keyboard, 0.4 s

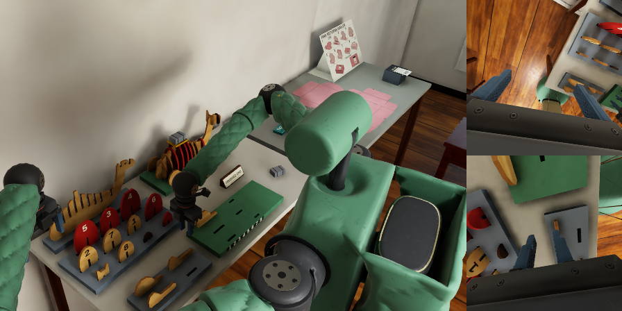R -118 1173 1137, 0 100 0, 78 0 -63, 30. L -465 914 823, 0 100 0, 47 0 88, 110. Base. Camera 1296, 2 59 80, 100 -4 0

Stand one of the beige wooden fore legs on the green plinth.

R> a29 f13 s69 L> s1
